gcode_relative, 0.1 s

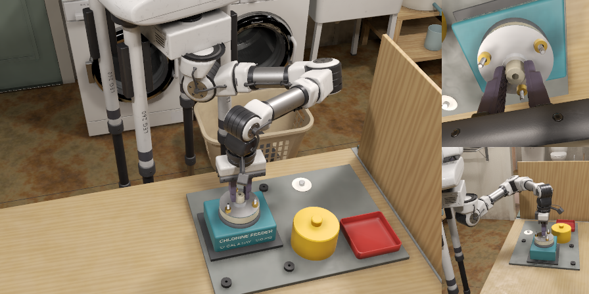R 632 -132 149, 0 0 -100, -32 -95 0, 23. Base. Camera 1411 -679 1110, -64 41 -65, 54 84 0

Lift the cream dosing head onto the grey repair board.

G91 G1 X0.5 Y0.8 Z9.0 A0.0 B0.0 C0.0 S9.3
